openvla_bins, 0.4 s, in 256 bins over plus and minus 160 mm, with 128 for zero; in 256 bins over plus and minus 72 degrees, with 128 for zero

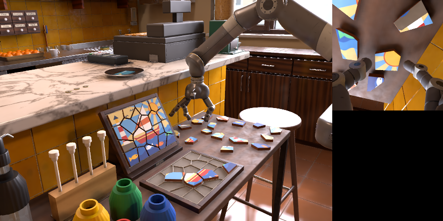R 152 31 1379, 5 93 37, -93 -9 36, 63, tips 0 -44 176, 30 124 157, 0 43 178, -30 125 157. Base. Camera 517, -3 -94 -33

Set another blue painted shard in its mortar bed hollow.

128 135 130 128 128 128 83 128 132 128 128 126 130 128 123 127 128 124 131 128 128 128
